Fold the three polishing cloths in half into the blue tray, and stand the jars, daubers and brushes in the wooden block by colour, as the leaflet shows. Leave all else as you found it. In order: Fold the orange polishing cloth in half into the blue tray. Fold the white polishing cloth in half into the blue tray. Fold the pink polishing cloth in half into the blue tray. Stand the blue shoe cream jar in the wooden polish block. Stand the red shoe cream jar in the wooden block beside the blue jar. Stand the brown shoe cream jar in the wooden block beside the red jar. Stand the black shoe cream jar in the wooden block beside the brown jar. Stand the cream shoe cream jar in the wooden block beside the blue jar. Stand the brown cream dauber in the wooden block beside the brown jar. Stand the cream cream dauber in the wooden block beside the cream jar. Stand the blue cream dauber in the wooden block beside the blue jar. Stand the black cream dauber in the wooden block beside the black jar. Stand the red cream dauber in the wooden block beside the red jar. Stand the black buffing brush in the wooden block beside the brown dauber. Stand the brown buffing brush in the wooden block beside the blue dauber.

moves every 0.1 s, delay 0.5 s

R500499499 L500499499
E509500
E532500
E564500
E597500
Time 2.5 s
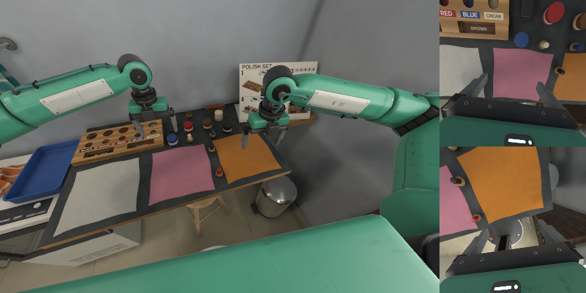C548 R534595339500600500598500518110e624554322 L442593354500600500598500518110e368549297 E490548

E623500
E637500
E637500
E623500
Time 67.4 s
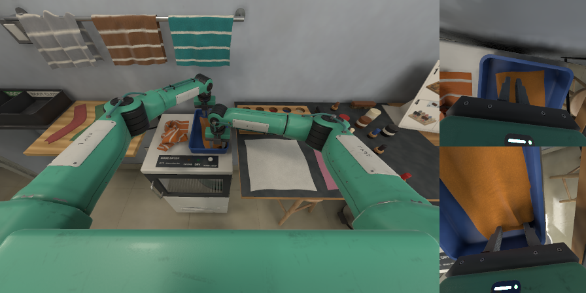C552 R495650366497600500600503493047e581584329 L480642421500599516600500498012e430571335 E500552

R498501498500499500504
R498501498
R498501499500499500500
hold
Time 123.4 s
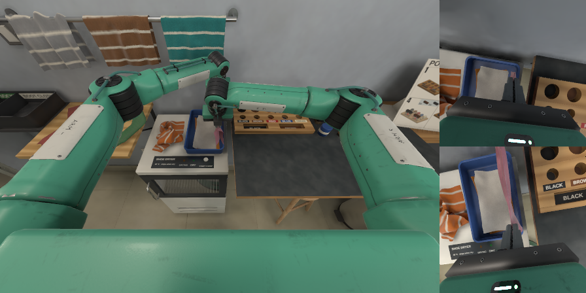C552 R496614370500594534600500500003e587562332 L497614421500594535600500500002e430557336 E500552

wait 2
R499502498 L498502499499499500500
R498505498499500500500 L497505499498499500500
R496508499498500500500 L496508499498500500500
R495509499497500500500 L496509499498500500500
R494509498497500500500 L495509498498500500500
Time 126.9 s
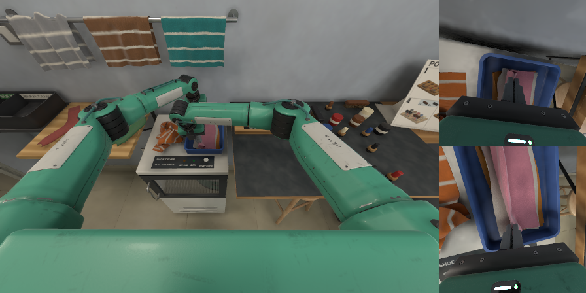C552 R472640370520596517598479500003e550573333 L473640420520596518598480500002e413574331 E500552

R496503499 L496503499499500498500
L498501499
hold
R501499499500501500500
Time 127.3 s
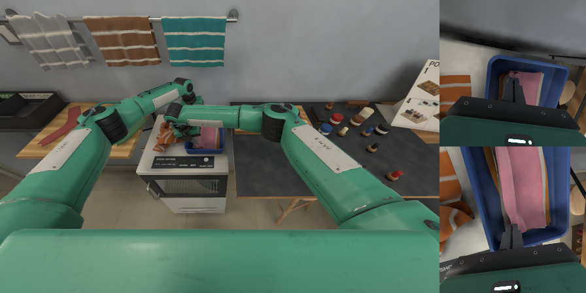C552 R468644370524596515597476500003e543575332 L469643420524596515597476500002e411577330 E500552

hold
R501499499
hold
hold
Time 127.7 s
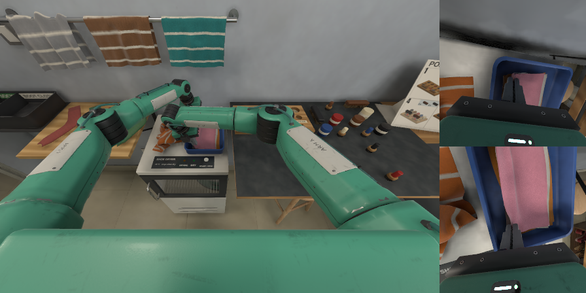C552 R467645370525596514597474501003e539576331 L467645420526595514596473501002e410579330 E500552

R502499499 L502499498
hold
R502499499 L502499499
hold
hold
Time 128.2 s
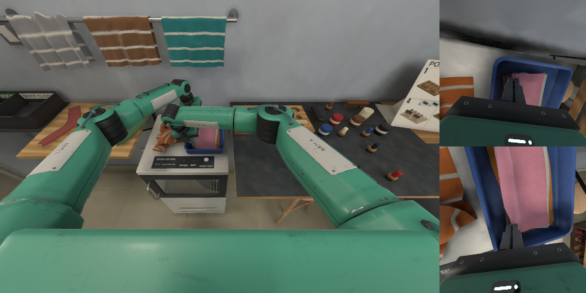C552 R467645370526596514597474500003e539576331 L467645420526595514596474501002e410579330 E500552

hold
R501499499500500500513 L500499499500500500514
hold
hold
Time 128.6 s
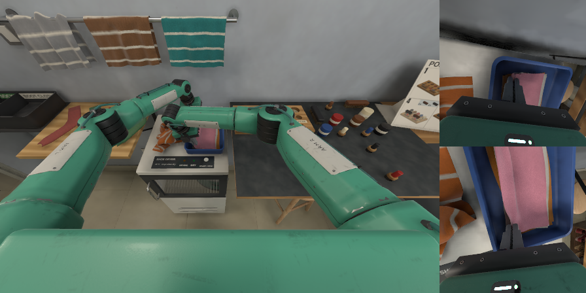C552 R467645370526596514597474500003e539576331 L468645420526595514596474501002e411579330 E500552

L501498498
hold
hold
hold
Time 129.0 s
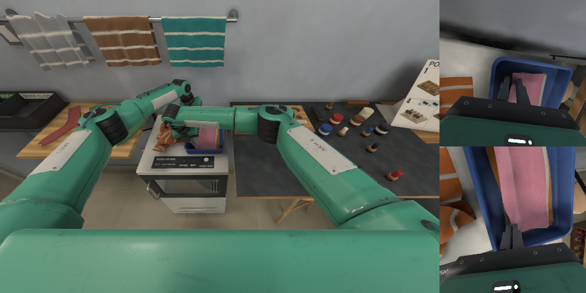C552 R467645370526596514597474500013e539576331 L468645420526595514596474501016e411579330 E500552

R499498499 L499498499500500501500
R497497499501500501500 L497497498501500502500e502496503
R495495499501499502500 L495495498
R495495498501499502500 L495494498501500502500
R496493498501500502500 L497493498501500502500
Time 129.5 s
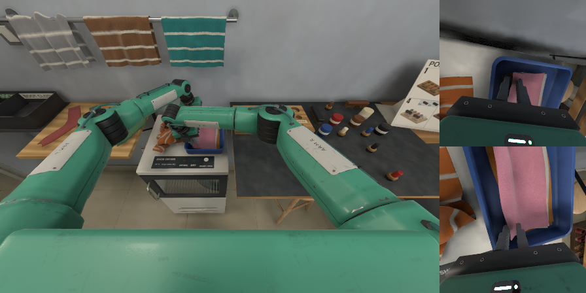C552 R467645370526596514597474500016e539576331 L468645420526595514596473501016e411579330 E500552

R498491497502500503503 L498491497502500503500
R500486495503500504500 L498486495503500504500
R500481493503499505500 L500481492503499505504
R499478491503499505500 L500477490503499505500
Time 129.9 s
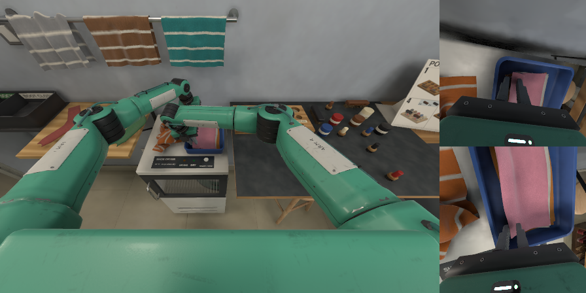C552 R465644370524596515597476500016e539575331 L466644420524596515597475500016e409577330 E500552

R500477489502500505505 L500476489502499505504
R502476487501500504500 L502477487501500504500
R506477486500500504508 L505477486500500504507e497485501
R511477483499500504500 L511477483498500504500e502484502
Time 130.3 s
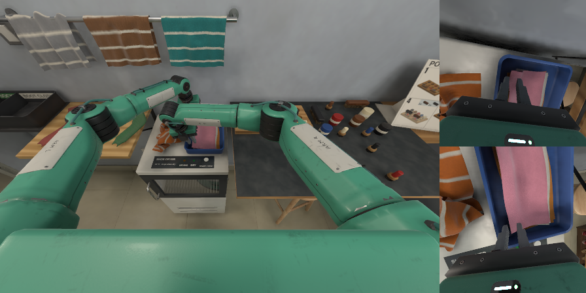C552 R464639368519596518598480500019e541573332 L465639419519596518598480500017e406574329 E500552

R516476480498500504508e524497502 L516475480498500504509e504485504
R520476478497500504500 L520475478497501504500
R522476477496501504509 L522475477496501504508
R523476477496501503500 L524475477497500503500
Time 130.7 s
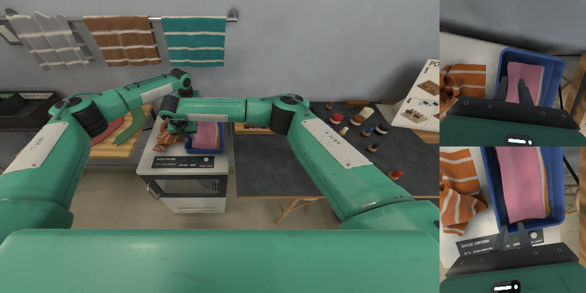C552 R464630364513597521599487500031e548569334 L465630414513597521599487500031e401568329 E500552

R523478477496500503507 L523477477497500503508
R522480479497500502500 L521479479496500503500
R520482482497500502504 L521482481496500503504
R516485485497500502500 L516486485
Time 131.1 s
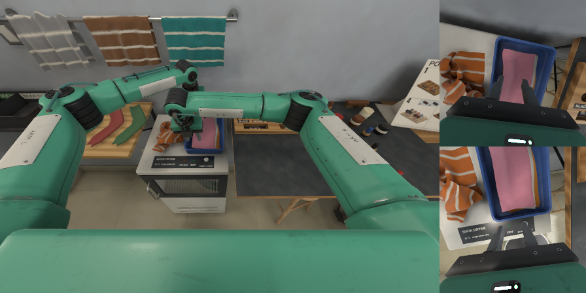C552 R471619355506598518600493500048e558567335 L471620406507598518600493500048e401561330 E500552

R512488488498500501500 L512488488498500501500
R506493493 L506493493499500501500e507495502
R502498498499500500500 Le504497501
hold
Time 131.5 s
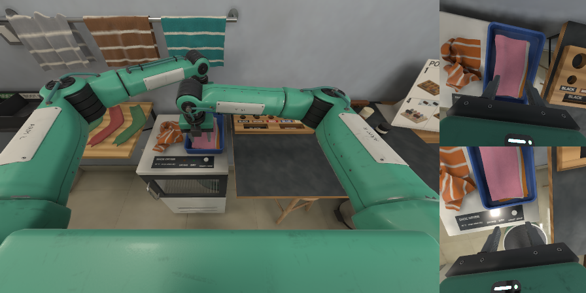C552 R480610346502599513600498500060e570564335 L481610396502599513600498500060e405556331 E500552

R500500499
hold
hold
hold
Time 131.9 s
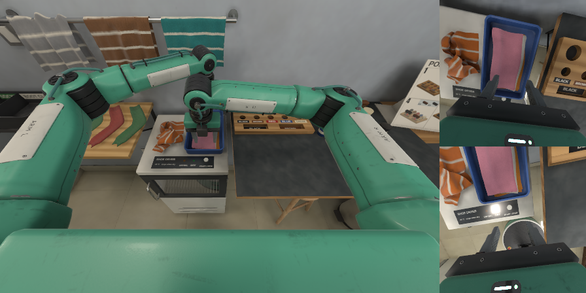C552 R485607342500599511600500500060e576563334 L485607393500599511600500500060e408554332 E500552

R499500498
hold
L499499499
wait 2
B501497500
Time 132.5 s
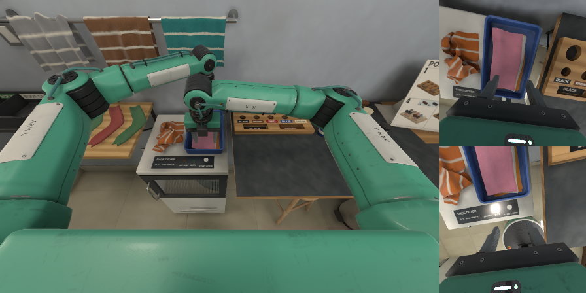C552 R485607342500599510600500500060e576563334 L485607393500599511600500500060e409553332 E500552

B504489500
B507477500
L504500500 B511464501
R505499500 B514454501
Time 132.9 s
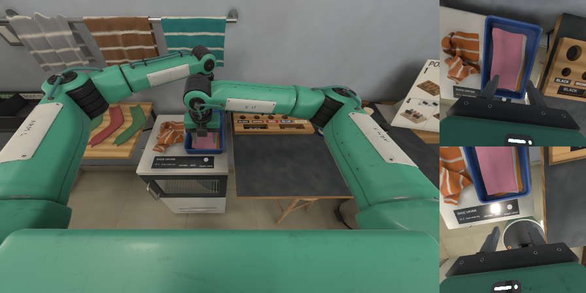C552 R484607342500599510600500500060e576563334 L485607393500599511600500500060e408553332 E500552

B516447500
B517443500
B518441501
B518441501
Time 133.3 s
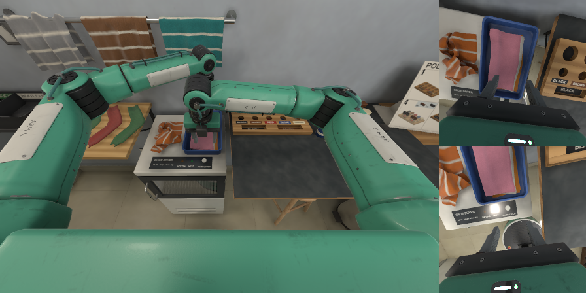C552 R485607342501599510600499500060e578563335 L485607393501599511600499500060e410553333 E500552

B517444500
B516450500
B513459500
B509468500
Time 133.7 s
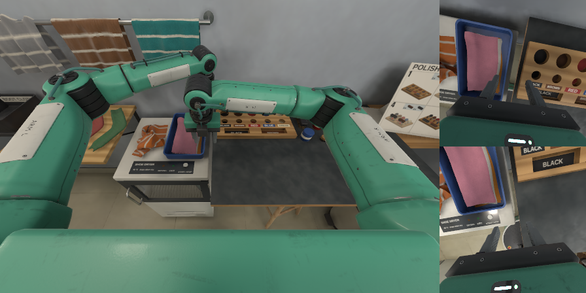C552 R485607342500599510600500500060e580563335 L485607393500599511600500500060e412553333 E500552

B505481500
hold
hold
hold
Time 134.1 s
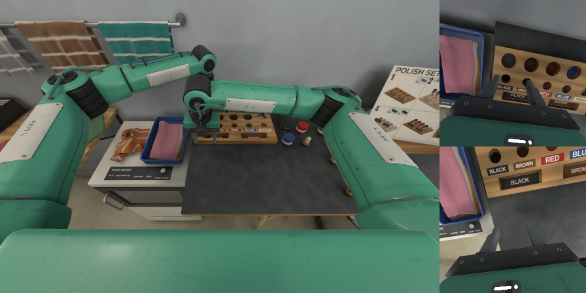C552 R484607342500599510600500500060e575563334 L484607393500599511600500500060e407553332 E500552

hold
hold
hold
hold
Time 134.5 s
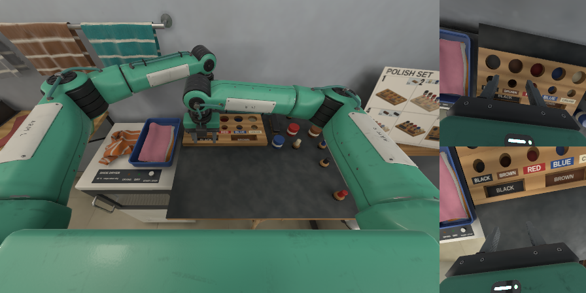C552 R484607342500599510600500500060e574563334 L484607392500599511600500500060e407553332 E500552

hold
R511499501 L492497493
R524500503499500500500 L485496487
R533500505 L480494484499500500500
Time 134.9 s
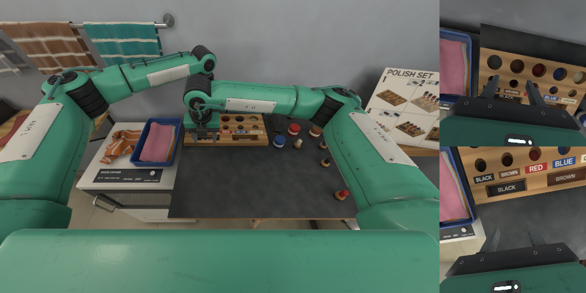C552 R484607342500599510600500500060e576563334 L485607393500599511600500500060e408553332 E500552

R538500506499500500503 L477494481
R542499507499500500500 L474493479499500500500
R545500508498500500500 L472493478499500500500
R547500508 L470492477498500500500e470497485
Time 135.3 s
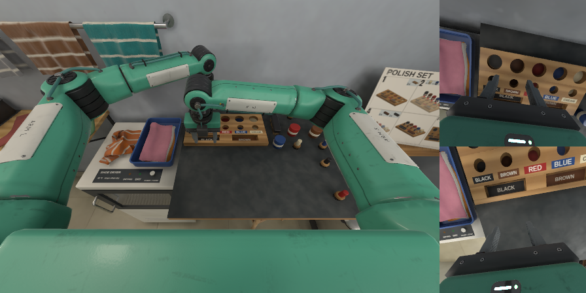C552 R486607342500599510600500500060e578563334 L484607392500599511600500500060e407553332 E500552

R547500508498500500500 L469493476e471495484
R546500508 L469493475498500500500
R545500508499501500500 L468494475
R542500507499501499500 L467493476498500500500
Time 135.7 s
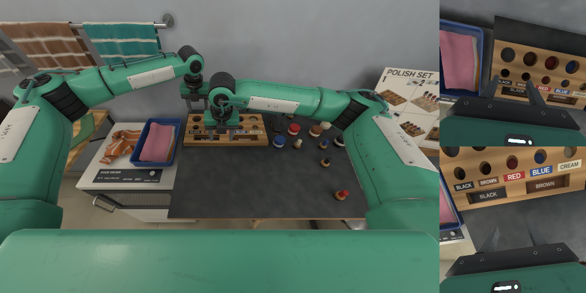C552 R502607345500600509600500500063e593564330 L473605384500600510600500500060e395553327 E500552

R538500506498500499500 L469494477
R533501506 L469495478
R529501505499500500500 L470496478498500500500
R525502504 L470496478e476498476
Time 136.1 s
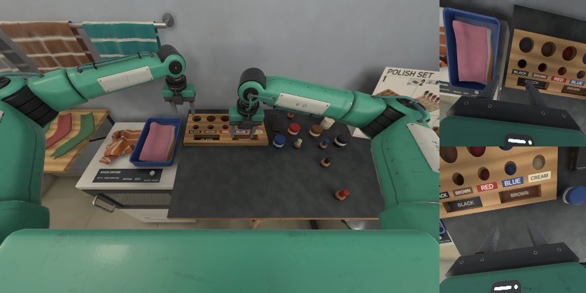C552 R520607349500600506600500500063e611564321 L461602376500600508600500500060e381551320 E500552

R524503504499500500500 L468497478498500501500
R522504503 L466497478
R522505503 L465497477498500500500
R521506503499500500500 L466497477
